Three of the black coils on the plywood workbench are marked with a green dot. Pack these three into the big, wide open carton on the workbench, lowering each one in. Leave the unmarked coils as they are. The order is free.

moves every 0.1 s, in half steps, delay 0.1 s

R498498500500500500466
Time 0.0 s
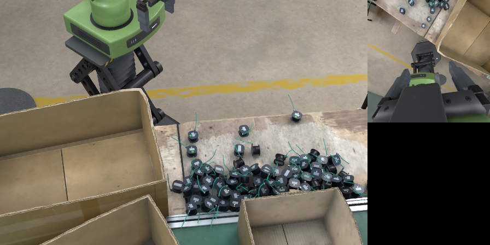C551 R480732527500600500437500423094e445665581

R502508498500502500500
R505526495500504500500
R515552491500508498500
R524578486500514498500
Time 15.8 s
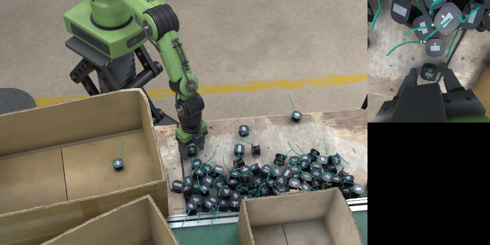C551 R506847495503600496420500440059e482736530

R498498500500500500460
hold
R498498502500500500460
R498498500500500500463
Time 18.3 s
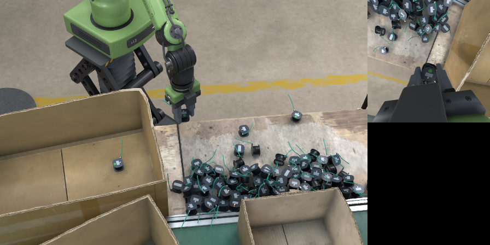C551 R496793492503600495420500440036e469695541

R410436476
R399460471
R395482470
R393506469
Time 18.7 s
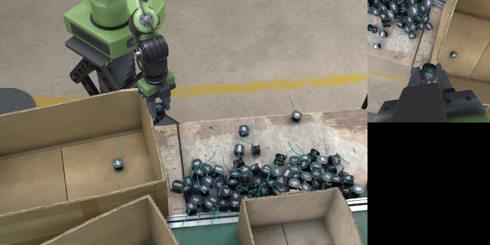C551 R475784486503600495420500440036e458689541

R395524470
R399542471
R404554473
R412562475
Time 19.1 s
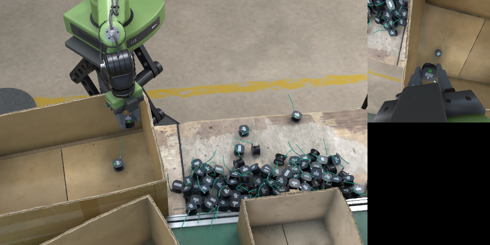C551 R451794478503600496420500440036e449695533

R419570478
R423578479
R432584482
R440592484
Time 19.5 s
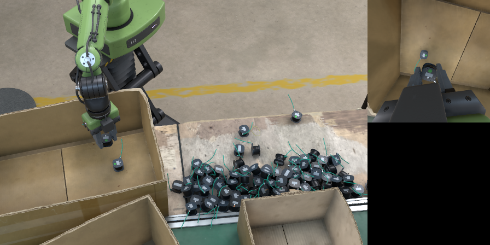C551 R436812473503600496420500440036e441707524

R449596487
R460596491
R472590493
R483578497
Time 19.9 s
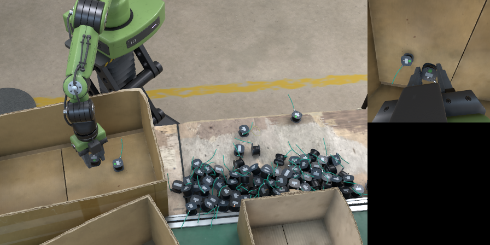C551 R428833471503600496420500440036e435725517

R492564499
R498542500
R498526502
R498510502
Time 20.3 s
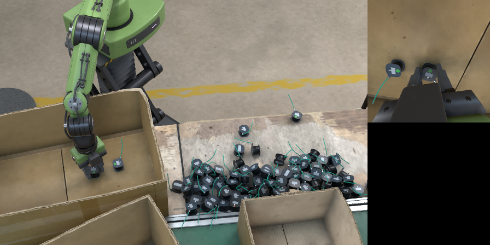C551 R427842471503600495420500440036e433735516

hold
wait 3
R502496502
hold
hold
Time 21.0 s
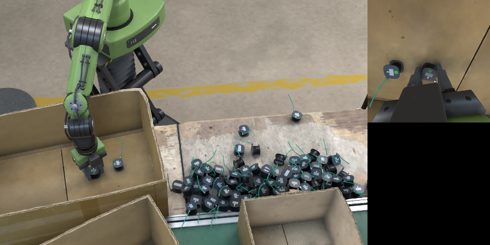C551 R427842471503600495420500440036e433735516

hold
R498498502500500500523
hold
hold
hold
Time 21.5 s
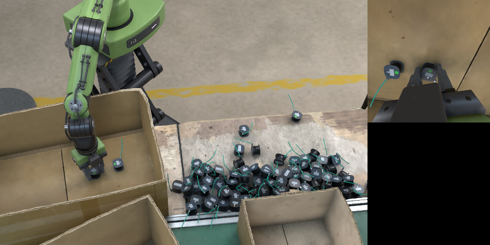C551 R427842471503600495420500440058e433735516

hold
hold
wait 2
R500478502
R503454504
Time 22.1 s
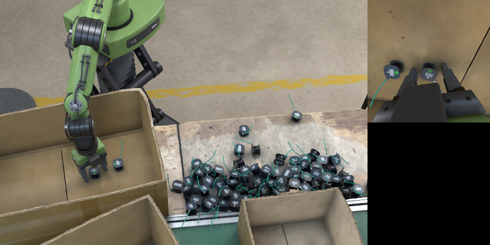C551 R427839470503600495420500440059e433734516

R509426504
R514406508
R524396510
R533396514
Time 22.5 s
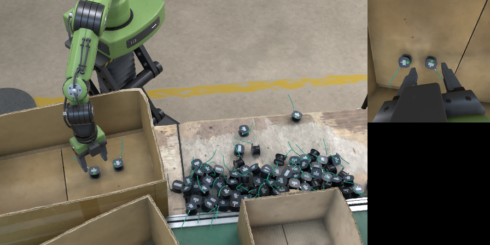C551 R431820472503600495420500440059e436718519

R544402518500498498500
R553406521497498496500
R565414523497496496500
R571420524495496497500
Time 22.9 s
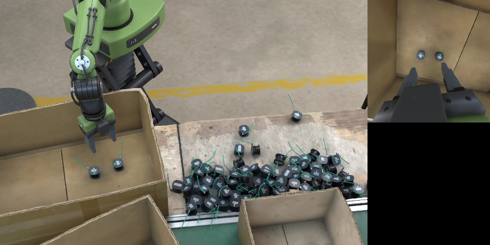C551 R441803476505600493421500439059e442701528

R578430527495494495500
R585436529493494493500
R589444531493494493500
R593450532493492493500
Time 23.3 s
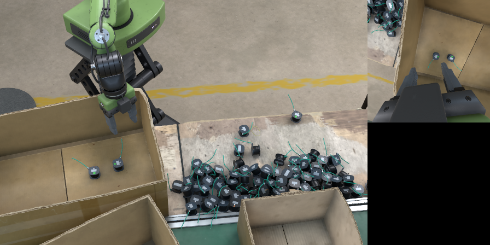C551 R462788482510599488424500435059e449689538

R595458534493492493500
R597464533493492493500
R599468533492492491500
R599472533492492491500
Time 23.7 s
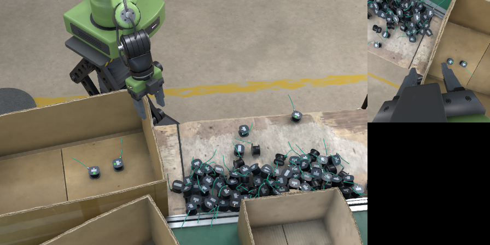C551 R481781488516597483427500431059e456683546

R602476534492492491500
R602480534490492492500
R602482534490490490500
R602486536492490489500
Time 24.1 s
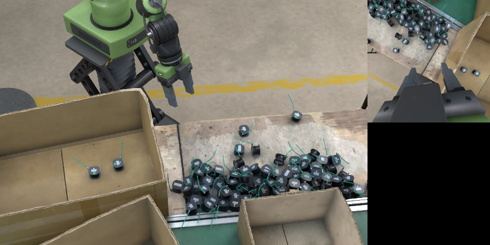C551 R503777496523595478432500427059e463681553

R602488534492492489500
R604492534492492491500
R604494534492490491500
R604496536492490489500
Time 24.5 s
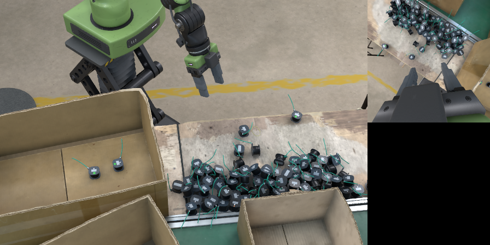C551 R529776504532591475438500422059e471683556

R602496536492492489500
R602498534492492489500
R602502534492492489500
R602504534492492491500
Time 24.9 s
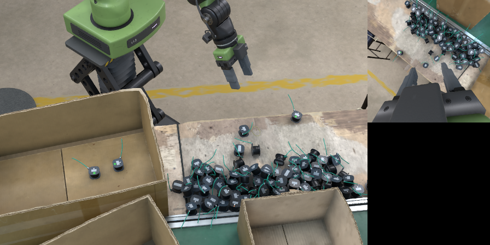C551 R548776511540588472442500419059e481688559

R602504534492494491500
R602504534494494491500
R600506537494494491500
R600508535495494493500
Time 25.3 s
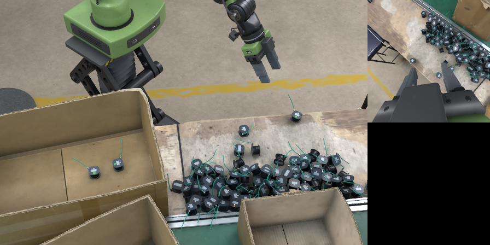C551 R571778519546584471446500416059e493697563

R600510535495494493500
R597512533497496492500
R593514530497496494500
R582512526
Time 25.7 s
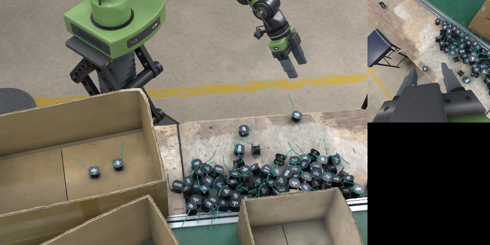C551 R592781527550581470449500414059e505714568

R561510522
R539504515
R518498507
hold
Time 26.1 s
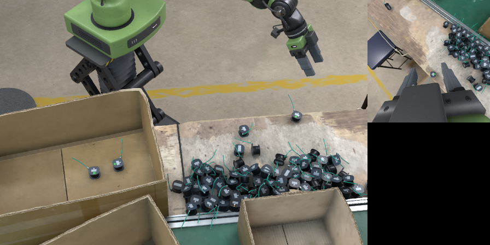C551 R603783530550581470449500414059e512732571

hold
hold
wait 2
R494500501
R494508501e500512500
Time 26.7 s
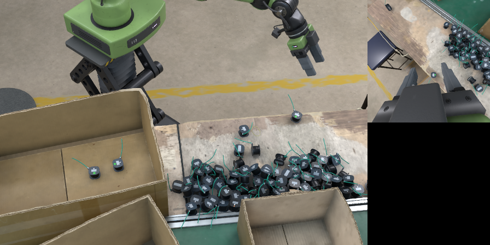C551 R603783530551581470449500414059e512731571

R496520501e500528500
R496534501e502542500
R496538501e500540500
R494544499e500544500
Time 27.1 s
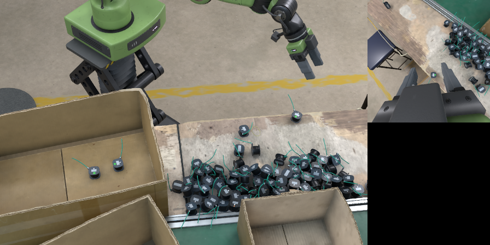C551 R603791530551581470449500414059e512738571

R494538499e500544500
R496532501e500542500
R496536501e500544500
R496536501e500544500
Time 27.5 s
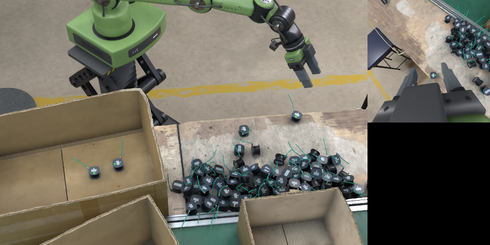C551 R603799530551581470449500414059e512747571

R496532501e500542500
R494534501e500542500
R494540501e500546500
R496542501e500550500
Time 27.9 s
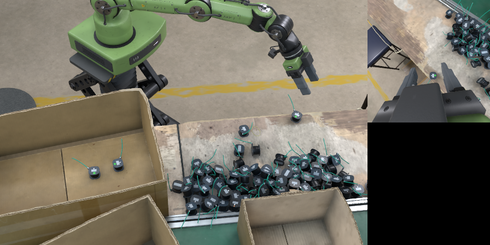C551 R603808530551581470449500414059e512756571

R496542499e500550500
R496542501e500548500
R496540501e500548500
R496542501e500548500
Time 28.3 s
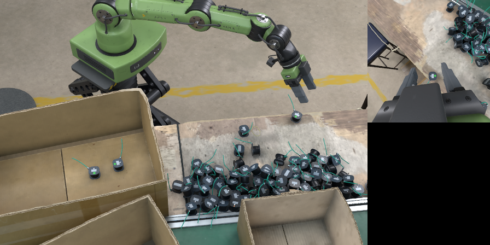C551 R603818530551581470449500414059e512766571

R496540501e500548500
R496536501e500546500
R496528501e500544502
R496516501e500532502
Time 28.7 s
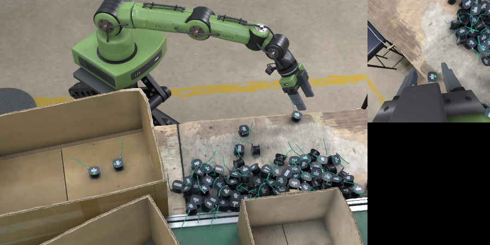C551 R603826530551581470449500414059e512775571

R494506499e500516500
hold
hold
hold
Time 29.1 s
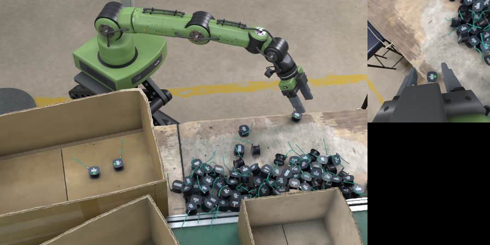C551 R602828530551581470449500414059e512776571

hold
R496512501
R496528501
R496550501
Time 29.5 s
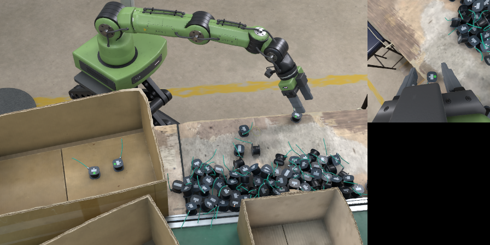C551 R602831530551581470449500414059e512777571

R496560501
R496558501
R496546501
R496532501
